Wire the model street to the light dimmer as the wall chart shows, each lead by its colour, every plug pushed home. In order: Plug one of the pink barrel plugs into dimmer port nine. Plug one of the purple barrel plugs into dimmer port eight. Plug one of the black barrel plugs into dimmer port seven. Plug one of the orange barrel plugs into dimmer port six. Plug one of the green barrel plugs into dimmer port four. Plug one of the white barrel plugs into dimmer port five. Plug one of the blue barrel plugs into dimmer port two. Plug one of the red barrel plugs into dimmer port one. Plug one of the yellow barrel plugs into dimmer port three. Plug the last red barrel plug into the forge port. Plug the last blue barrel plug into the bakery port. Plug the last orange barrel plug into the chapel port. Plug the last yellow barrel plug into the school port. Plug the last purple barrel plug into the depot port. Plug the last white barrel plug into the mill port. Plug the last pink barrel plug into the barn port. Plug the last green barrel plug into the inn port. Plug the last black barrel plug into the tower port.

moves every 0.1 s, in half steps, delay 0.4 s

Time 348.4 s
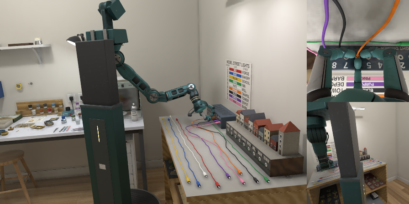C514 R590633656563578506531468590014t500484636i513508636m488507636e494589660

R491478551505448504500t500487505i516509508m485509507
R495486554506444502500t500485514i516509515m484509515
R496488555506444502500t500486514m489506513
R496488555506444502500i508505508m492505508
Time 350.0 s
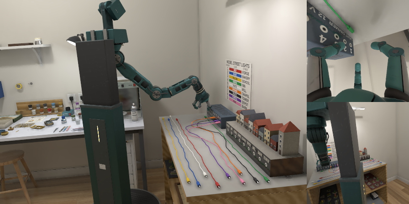C514 R583620689516576563437459566075t500454652i540523652m460523652e499584658

R501526506
R501540508
R501550508
R501548506
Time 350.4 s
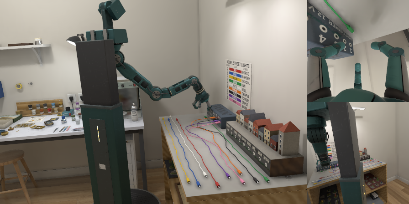C514 R583620688517576563437459566075t500454652i540523652m460523652e499585658

R502540504
R500530503
R497520500
R488510499
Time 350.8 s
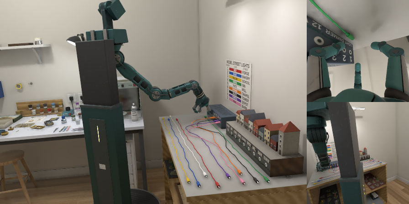C514 R584627690516576563437459566075t500454652i540523652m460523652e498585659

R480502497t500505496i498499499m504497496
R474500498t500509491i493496492m509495489
R476492499t500512486i488493484m512493485
R487474498497500500500t500511488i489494486m510494488
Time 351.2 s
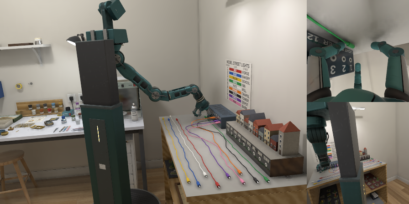C514 R583635690516576563437459566075t500454652i540523652m460523652e498586659

R502460494496500499500t500504499i491495492m509495494
R514464488494500495500t500493507i491495498m509495498
R521476478489498492500t500492508i489494500m511494500
R521486476488498493500i489494500m510494500
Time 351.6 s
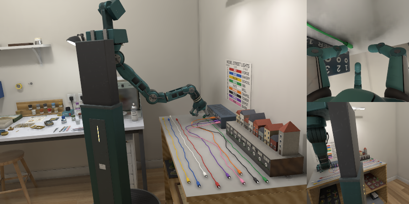C514 R578634690517576563437459566052t500465641i530517641m471517640e493590658

R518494479489500494500t500506495i497498498m503498498
R508498489494500495500t500508491i498499500m501499500
R502498497t500512491i498499500m502499500
R500500500t500512495
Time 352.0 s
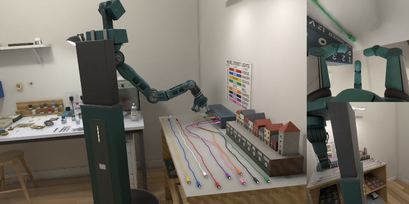C514 R582627686520579558435466568038t500461646i519511637m482510637e494589659

Rt500511498
Rt500509500
Rt500503498i494496496m505497497
Rt500501500i499500500m500500501
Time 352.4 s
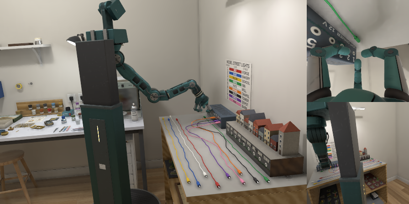C514 R584626684522581555434471570025t500471637i515509637m485508636e495588658

Rt500501500m500500501
Rt500504499i497498498m503498498
Rt500502501i501501501m499501501
Rt500501500i499499499m501499499
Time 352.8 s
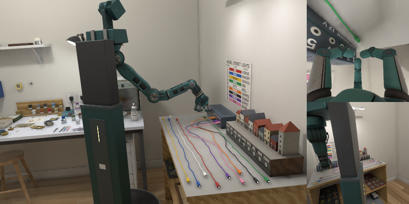C514 R584627684522581555434471570013t500481635i511507635m489507635e495588658

Rt500501501i503502502m497502501
hold
Rm498501501
R500502500
R503512502500504500500
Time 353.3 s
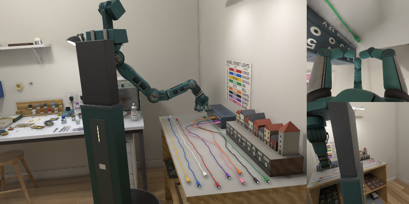C514 R584627684522581555434471570012t500483636i511506635m489506636e495588658

R509524504500506500500
R514538505500508500500
R515548506500512500500
R511546506500510500500
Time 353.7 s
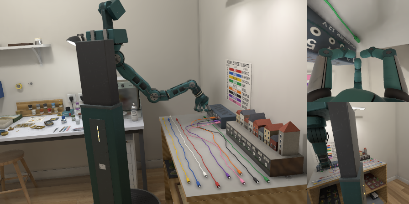C514 R584627684522581555435471570014t500485636i513508636m487508636e495588658

R506540502
R502530501
R500522500
R500514500
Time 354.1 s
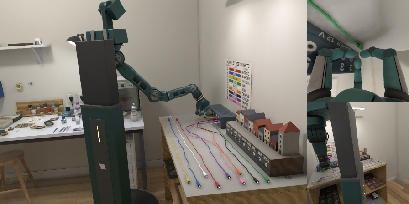C514 R587636685525581553440470574014t500485636i513508637m487508636e496587660

R500508500
hold
hold
Rt500503500i498499501m502499500
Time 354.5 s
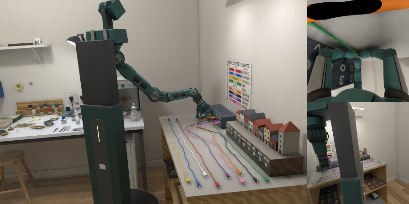C514 R587641686526581553440470574014t500485636i513508636m487508636e496587660

Rt500505500i496498500m504497500
Rt500505500
R500508500t500505500i496498500m504497500
Rt500500499i499500499m501499499
Rt500503497i495497497m506497496
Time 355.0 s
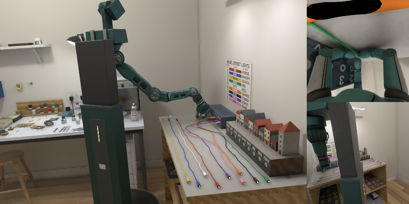C514 R587641686526581553440470575014t500485636i513507636m487508636e497586660

R500508500500502500500t500504497
hold
Ri494497497m504497498
Rt500504498m503498499
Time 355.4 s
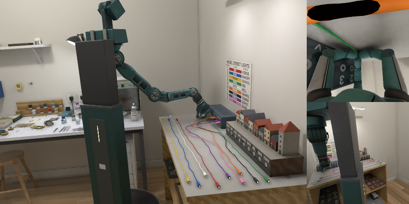C514 R587641686526581553440470575007t500489637i511506637m490506637e497587660

Rt500504497i494496496m503498498
R500504500t500505496i493496495m504498497
R500490500t500506496i492495494m505497496
R500472500
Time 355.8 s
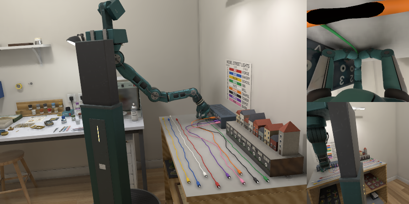C514 R587642685526581553441470575002t500490636i510506636m494503634e496587660

R495448496500510497500t500507496i491495494m506497496
R489434492501522498500
R484444485501536498500t500507495i490494493m507496495
R481466478501548498500t500509494i489493491m508495494
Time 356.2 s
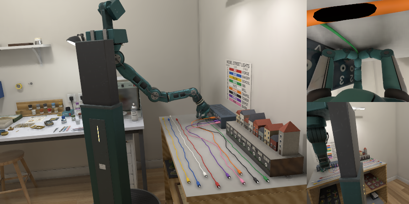C514 R587641685526581553441470575001t500490636i509505636m494503634e496587660

R480482477501554498500i488493490m509495493
R480490477501556498500t500510493i487493489m510494492
R480496477502556497500i487492489
R481500478502554497500
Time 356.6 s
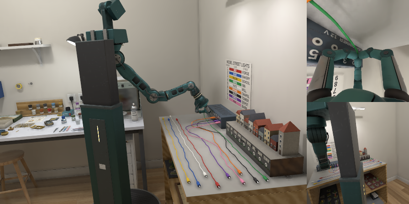C514 R585629683535580548453471583001t500490636i509505637m494503634e493590661

R481506478501554498500
R486512479501552498500
R502520484501544498500
R518524489500532500500t500509494i488493491m508495494
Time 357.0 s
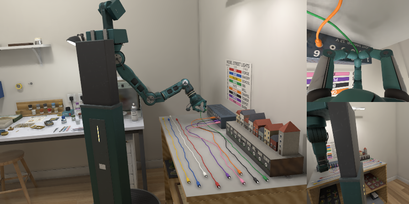C514 R582626678551579533485470594001t500491636i509505637m495503634e487594663

R526524495502518501500t500508495i490494492m507496495
R527520501
R517510500i489494491
Ri490494492
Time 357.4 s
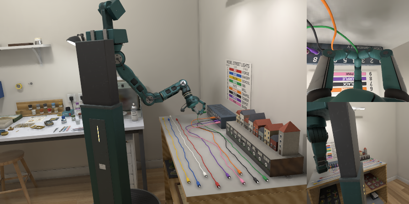C514 R580629673562578509525469592001t500490637i509505637m495503634e486594666

hold
hold
R497504500500504500500
R498506499500506500500
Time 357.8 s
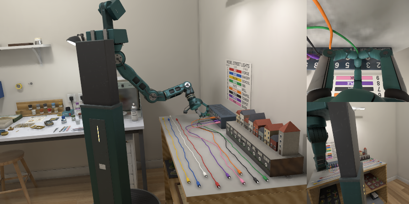C514 R585633672563578505533468589001t500491637i509505637m495503635e491590667

R503504500
R507500500500502500500
R512500501
R514500501
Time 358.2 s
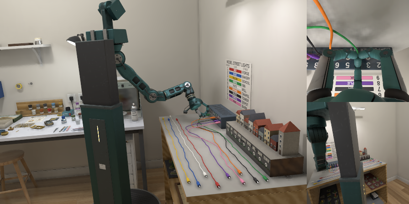C514 R584633672563578504533468589001t500491637i509505637m495503635e491590667

R516496502
R518494503
R523492502t500509494i489493491m508495494
R529492502t500510493i487493490m509495493
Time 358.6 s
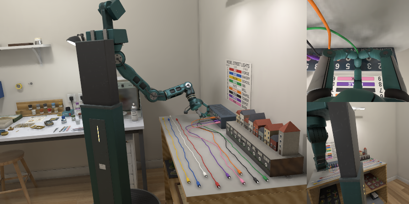C514 R586634672563578503535468588001t500491637i509505637m495503635e493589668

Rt500511492i486492488m510494491
Rm510494492
R506502499
R497500500
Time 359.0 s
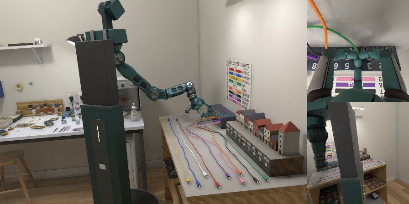C514 R588634672562578503536469588001t500490637i509505637m495503635e496586669

R493502500
R490502500t500510493i488493490m509495493
Rt500508494i490494491m507496495
Rt500509494i488493491m508495494
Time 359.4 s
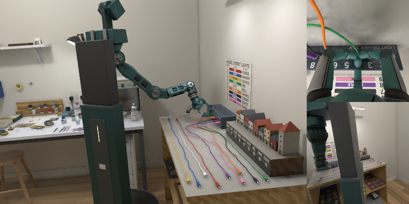C514 R589633672562578503535469588001t500490637i509505637m495503634e496585669

Rt500510493i487493489m510495493
R496502499t500511492i486492488m511494491
hold
Rt500507494i490494491m506496494
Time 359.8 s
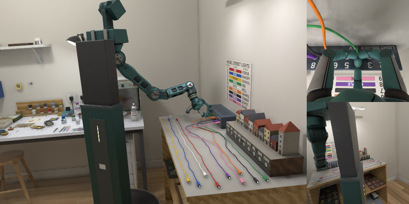C514 R589633672563578503535468588001t500491637i509505637m495503635e495587668

Rt500500497i498499496m498501499
Rt500495499i504502498m493504501
Rt500494500i505503499m492504502
Rt500494501
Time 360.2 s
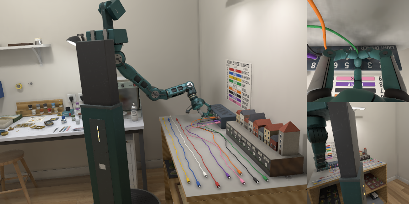C514 R589633672563578503535468588000t500491637i509505638m495503635e495587668

Rt500497500
hold
R500498500t500501500
R496486499
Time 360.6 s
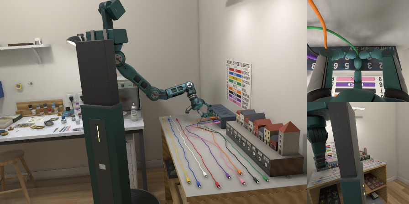C514 R588634672563578503535468588008t500487636i511506635m490506635e495587668

R489472502500498500500
R471466508500486500500
R454466515497472500500
R440480523497460500500
R434492528499452502500
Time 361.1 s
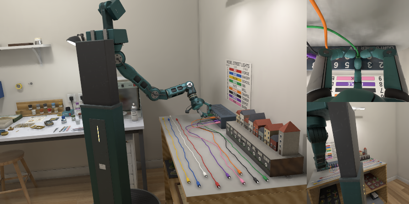C514 R588632672563578503535468588014t500485636i514508636m487508636e494587668

R431498531499446502500
R433500529499446502500
R433500529499446502500
R434500531500446500500
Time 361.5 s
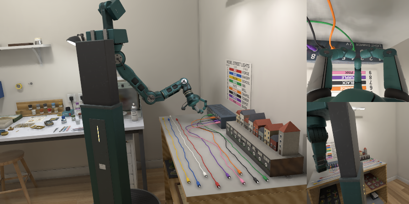C514 R579626675561578513518470593014t500485636i514508636m487508636e486594666

R434500531499446502500
R431502531499446502500
R433502532499446502500
R434502531499446502500
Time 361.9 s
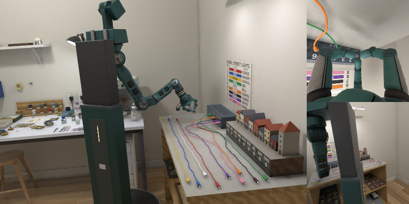C514 R564626683550579535481471594014t500485636i514508636m487508636e473601662

R434502531499446502500
R434504531500448503500
R436504532500448503500
R441502531499452502500
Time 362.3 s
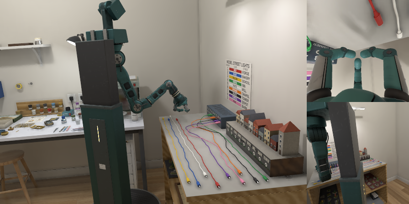C514 R548626690532580551445471579014t500485636i514508636m487508636e464605659

R451502525499460502500
R464502518500470503500
R481500508502484501500
hold
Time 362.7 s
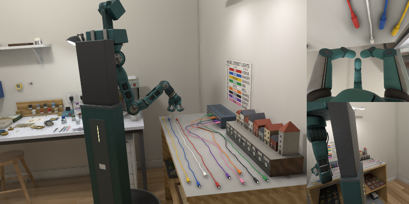C514 R533626697509581559419471552014t500485636i514508636m487508636e458606658

R500500500
R500500500500500500500
R500502500
R499512502
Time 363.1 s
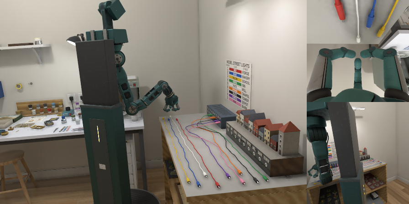C514 R525627701495581559410471532014t500485636i514508636m487508636e456607657

R499524504
R498540506
R498550506500498500500
R499546504
R500538503
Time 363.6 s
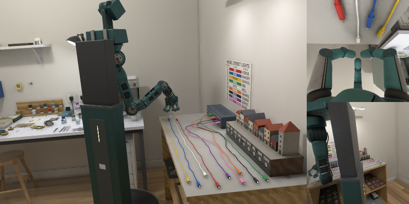C514 R525628701495581559410471532014t500485636i514508636m487508636e456607657

R499530502
R500522500
R500514500
hold
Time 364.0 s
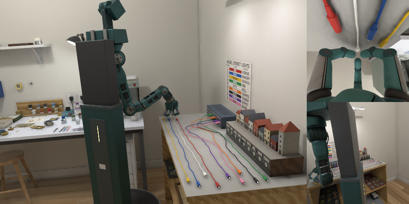C514 R524637702494581559410470531014t500485636i514508636m487508636e452607657

Rt500505500i497498501m504498500
hold
Rt500505500m504497500
Rt500505500i497498501m501500500
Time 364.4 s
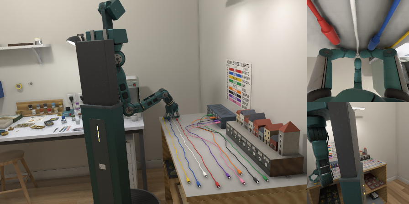C514 R524641702494581559410470531013t500485636i513508636m487508636e451608656

R502508501t500502498i498499498m503498498
Rt500503496i496497496m505497496
Ri495497495
Rt500504497
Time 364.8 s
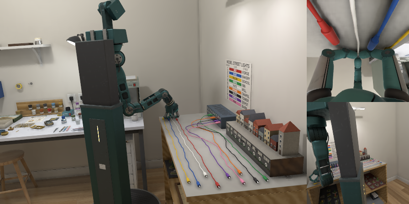C514 R524641702494581558410470531007t500489637i511506636m490506637e451608656

Rt500504497i494496496m504498499
Rt500505497m504498498
Ri493496496m504497498
R502498501t500506496i492496495m505497497
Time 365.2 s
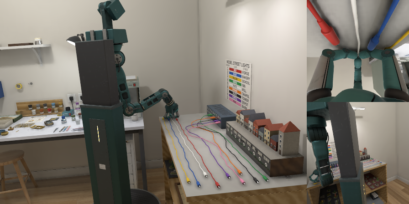C514 R524641702494581558410470531005t500490636i511506636m491505634e451608656

R502482501
R507458498501506498500t500507495i491495493m506496496
R516436489501514498500t500507496i492495494
R530440477501526498500
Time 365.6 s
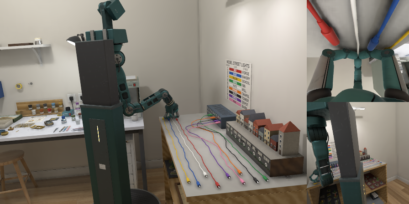C514 R524641702494581558410470532002t500490636i510506635m494503633e451608656

R545462464501542498500t500507495i491495493
R557480455502552501500t500507495i491495493
R561488453503554500500t500508494i490494492m507496495
R561490453501554498500t500509494i489494491m508495494
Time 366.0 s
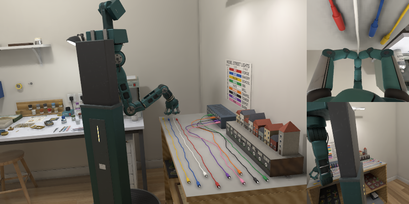C514 R527632700499581559412471538001t500490636i509505636m494503634e453607657

R559492455501554498500t500510493i488493490m509495493
R558496456501554498500
R560496457500554497500
R560498457498554499500
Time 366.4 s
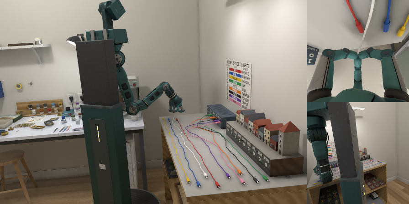C514 R540627691521580556432470567001t500490636i509505636m494503634e458607657

R560502457500556500500
R560504457501556498500
R561504456501554498500
R561506456501554498500
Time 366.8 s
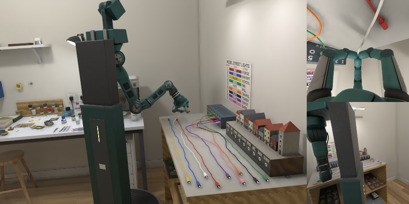C514 R553626681543579544464470589001t500490636i509505636m495503634e464605658

R561506459501554498500
R561512466501546498500
R561518476500532500500
R552522487500520500500m509495493
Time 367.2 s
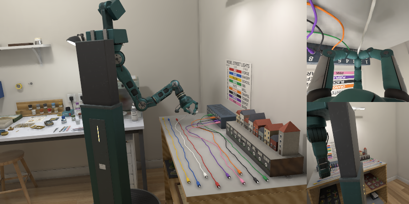C514 R567627671558578524503469595001t500490636i509505636m495503634e473601660

R541520496
R523514500
R509504502
R502500501t500509494i489494492m508496495
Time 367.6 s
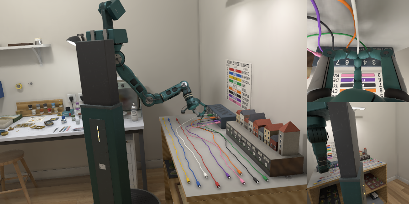C514 R579630664562578507529468590001t500491636i509505636m495503634e486595663

Rt500508495i491495493m506497496
hold
R503500500
R507502500
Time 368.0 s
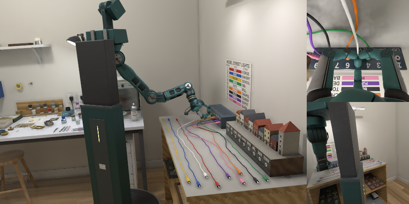C514 R585633664563578505533468589001t500490636i509505636m495503634e491591663

R513502500
R514502501
R516500502
R517498500
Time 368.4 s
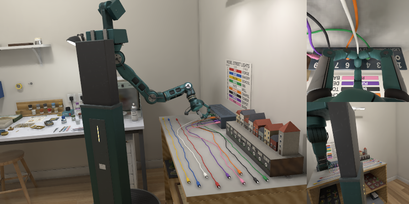C514 R586633664563578505532468589001t500491637i509505636m495503634e491591663

R523494502i490494492m507496495
R530494503t500509493i489494491m508495494
R533494503t500510493i488493490m509495493
Rt500511492i487492489m509495493
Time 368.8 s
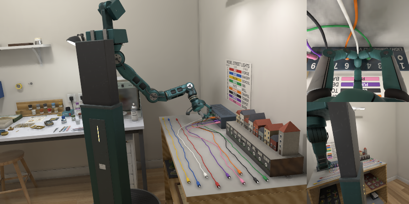C514 R588634664562578505532469589001t500491637i509505636m495503634e493589664

R514500501
R504500501
R497502500
R493504500
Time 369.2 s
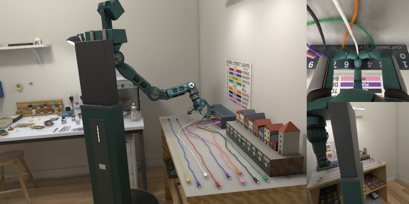C514 R590633664562578505533469589001t500490637i510506637m495503633e497586664

R492504501
hold
hold
Rm510494493
